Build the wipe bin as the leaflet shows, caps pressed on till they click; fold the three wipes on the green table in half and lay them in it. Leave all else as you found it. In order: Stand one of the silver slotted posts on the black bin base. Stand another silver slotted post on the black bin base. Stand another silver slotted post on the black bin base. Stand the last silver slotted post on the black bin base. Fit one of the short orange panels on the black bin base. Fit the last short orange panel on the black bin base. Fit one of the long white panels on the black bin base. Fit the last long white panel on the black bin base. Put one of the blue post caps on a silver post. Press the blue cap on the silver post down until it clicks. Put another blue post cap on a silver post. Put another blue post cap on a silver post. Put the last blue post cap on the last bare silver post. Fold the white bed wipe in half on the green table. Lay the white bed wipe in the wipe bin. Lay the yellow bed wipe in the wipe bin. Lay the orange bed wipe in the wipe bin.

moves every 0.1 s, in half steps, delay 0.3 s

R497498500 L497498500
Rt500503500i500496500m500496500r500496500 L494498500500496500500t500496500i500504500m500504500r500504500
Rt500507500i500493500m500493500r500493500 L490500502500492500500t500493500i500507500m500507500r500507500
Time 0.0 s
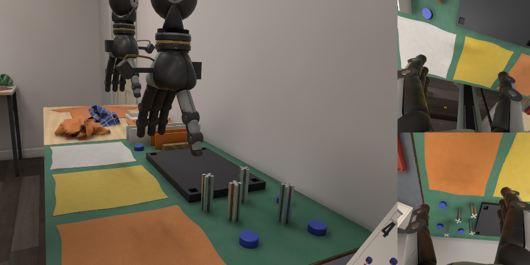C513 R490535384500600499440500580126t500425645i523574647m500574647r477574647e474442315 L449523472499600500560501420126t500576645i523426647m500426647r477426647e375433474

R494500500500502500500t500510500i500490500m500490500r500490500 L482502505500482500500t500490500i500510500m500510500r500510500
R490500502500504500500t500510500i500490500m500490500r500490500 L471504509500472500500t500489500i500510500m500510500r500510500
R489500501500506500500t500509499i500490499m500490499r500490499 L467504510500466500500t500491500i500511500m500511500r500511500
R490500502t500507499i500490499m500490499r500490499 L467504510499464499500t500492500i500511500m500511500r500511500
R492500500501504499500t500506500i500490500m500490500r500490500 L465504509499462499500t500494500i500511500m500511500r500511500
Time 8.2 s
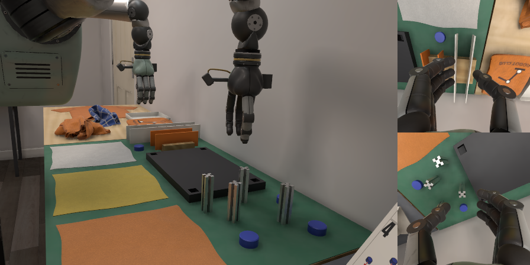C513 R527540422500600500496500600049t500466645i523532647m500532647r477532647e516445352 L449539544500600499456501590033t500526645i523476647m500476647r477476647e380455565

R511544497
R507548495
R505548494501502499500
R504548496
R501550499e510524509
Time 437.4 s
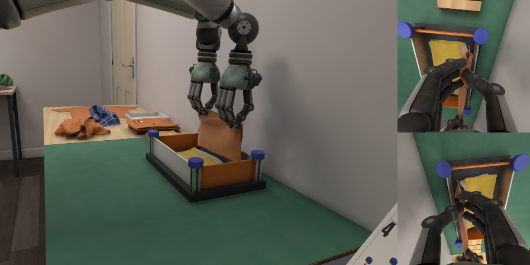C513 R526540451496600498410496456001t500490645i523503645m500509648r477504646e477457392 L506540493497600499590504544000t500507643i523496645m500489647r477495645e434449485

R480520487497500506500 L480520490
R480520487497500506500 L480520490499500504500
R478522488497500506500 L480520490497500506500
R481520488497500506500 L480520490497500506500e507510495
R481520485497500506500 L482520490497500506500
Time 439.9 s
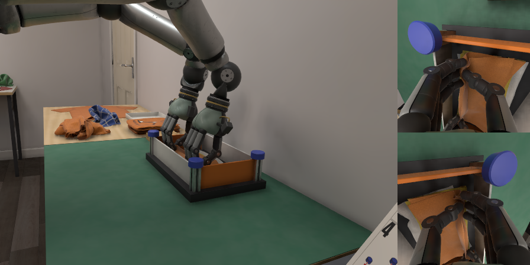C513 R504567440474596487414471458001t500490644i523503645m500509648r477504646e484468388 L483566483473596487586529542000t500506643i523496645m500489647r477495645e434462491

R498498496501500501500t500502498i500504501m500497498r500503500 Lt500502500i500496501m500502499r500497501
R498496496t500493500i500512502m500506499r500511501 Lt500510501i500488501m500495499r500489501
R498494496t500488501i500517502m500512499r500516501 L499494499t500515502i500484502m500491500r500485502
R497492497t500487501i500514501m500513500r500514501 L500492500t500514501i500487501m500490500r500487501
R499490499m500508500 L500490500499500499500
R501488499i500504500 L501490499t500505500
R501484499t500498500 L501486499501500499500m500499500
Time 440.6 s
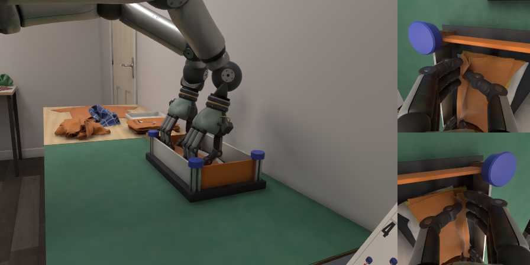C513 R504566440474596488414471458009t500486644i523512647m500513647r477512646e485467388 L483566483473596488586529542011t500513644i523487646m500485646r477486646e434462491

R500482497501500499500 L501484499503500497500i500499500
R500480497503500497500 L501480499501500496500
R501478499503500494500 L500478500503500494500
R503476500504500493500 L500474500504500493500
R501476499504500493500 L501474499504500493500
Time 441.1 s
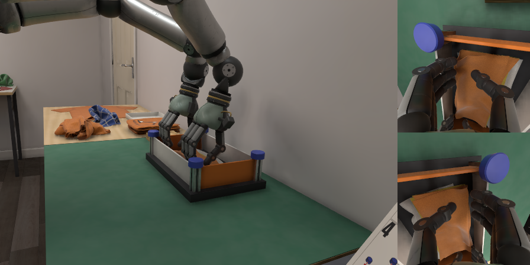C513 R505563441474596488414472458026t500477645i523521647m500521647r477521647e484465387 L484563483475596488586528542026t500523645i523479647m500479647r477479647e433460492

R503474500504500493500 L504474498504500493500
R506472500504500490500 L507472501504498490500
R506472500505500488500 L506472503505500488500
R506474500507500490500 L503472503505500488500
R504476501505500491500 L504476501505500491500
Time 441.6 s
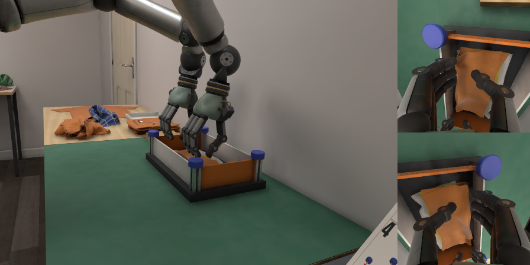C513 R506557441480598491412478457026t500477645i523521647m500521647r477521647e486460383 L485557484481598491588521543026t500523645i523479647m500479647r477479647e429455494

R503478500505500491500e500480492 L506478500505500491500
R504480501505500491500 L506480500505500491500
R503482500504500493500 L503482500504500493500
R501484499503500494500 L500486500503500494500
R503486497503500494500 L501486501503500494500
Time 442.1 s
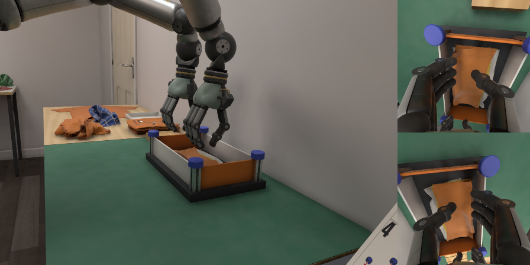C513 R508551442489599495411489457026t500477645i523521647m500521647r477521647e487453378 L487551485490599495589511544026t500523645i523479647m500479647r477479647e424450497

R501490499 L503488500
R501492499503500497500 L500492497501500499500
L500494497501500499500
R500496497 L499496499
hold
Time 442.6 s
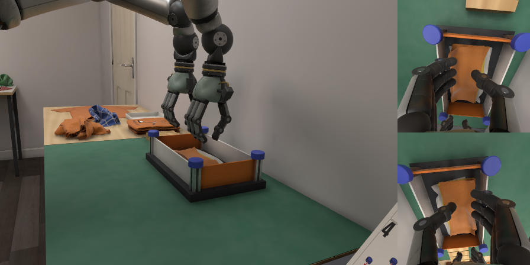C513 R509547443495600498410495456026t500477645i523521647m500521647r477521647e488450376 L488547485496600498590505544026t500523645i523479647m500479647r477479647e422448499

hold
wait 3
R499498499
hold
hold
hold
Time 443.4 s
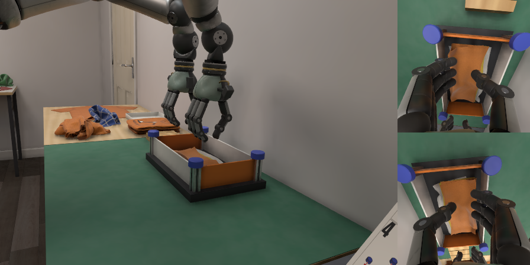C513 R509546443496600499410496456026t500477645i523521647m500521647r477521647e488450375 L488547486496600498590504544026t500523645i523479647m500479647r477479647e421448499

R497496494500502497500t500497500i500503500m500503500r500503500 L496494496500500497500t500504500i500496500m500496500r500496500
R494492492t500493500i500507500m500507500r500507500 L491492495t500507500i500493500m500493500r500493500
R487486488501500496500t500490500i500510500m500510500r500510500 L486486495503500497500t500510500i500490500m500490500r500490500
R484480482t500489500i500511500m500511500r500511500 L481480491503500497500t500511500i500489500m500489500r500489500
R479476476503500494500t500488500i500511500m500512500r500512500 L474474487503500494500t500512500i500488500m500488500r500488500e475480510
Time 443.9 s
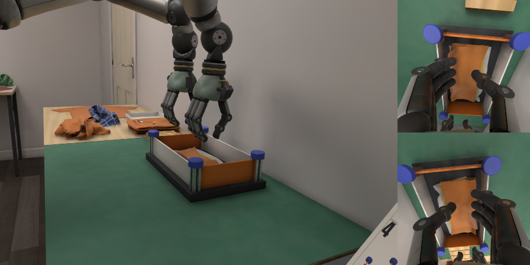C513 R509546443497600499410496457029t500476645i523522647m500522647r477522647e488450375 L488546485497600498590503544030t500524645i523477647m500477647r477477647e421448500

R473472470504500493500t500488500i500512500m500512500r500512500 L465470485503500494500t500513500i500488500m500488500r500488500
R467470465503500494500t500487500i500512500m500512500r500512500 L459470482503500494500t500513500i500488500m500488500r500488500
R465474458503500494500t500487500i500512500m500512500r500512500 L456472480503500494500t500513500i500488500m500488500r500488500
R465480455503500494500t500487500i500512500m500512500r500512500 L455480481503500494500t500513500i500488500m500488500r500488500
R465484452501500496500t500487500i500512500m500512500r500512500 L454484480504500496500t500513500i500488500m500488500r500488500
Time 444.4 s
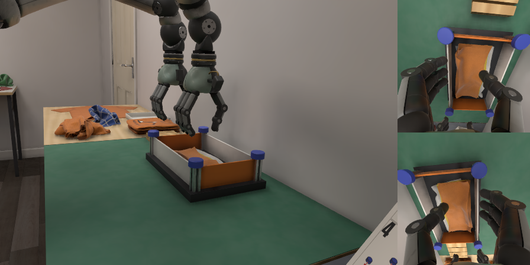C513 R504540437502600501410502457060t500461645i523539647m500539647r477539647e489444367 L481540483502600500590498544062t500540645i523461647m500461647r477461647e414443503

R466488451501500496500t500487499i500512499m500512499r500512499 L452488478503500497500t500513500i500488500m500488500r500489500
R466490451t500490499i500510499m500510499r500509499e502484459 L452490478501500496500t500510500i500491500r500491500
R465490449500500497500m500506500 L451490477
R466490451501500496500t500496500i500503500r500503500 L452488478501500499500
R466490451 L454490480503500497500e476490505
